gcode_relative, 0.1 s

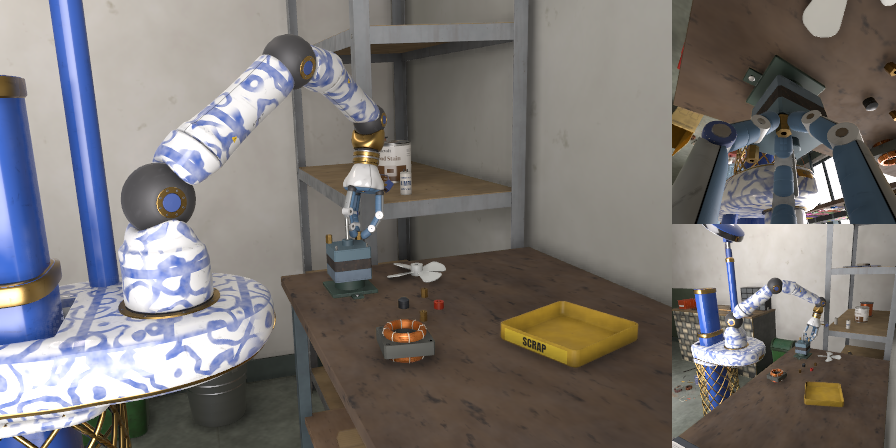R 461 284 119, -20 -21 -96, 10 -98 20, 11, tips 0 -13 147, 11 6 148, -13 7 148. Base. Camera 117 -959 420, 22 95 -21, 97 -24 -5

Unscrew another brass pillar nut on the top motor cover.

G91 G1 X0.0 Y0.0 Z0.0 A2.8 B2.4 C12.3 S0.0
M100 (thumb) 0.0 1.2 -2.2
M100 (index) -2.1 -1.2 -3.0
M100 (middle) 4.9 -2.4 -2.7
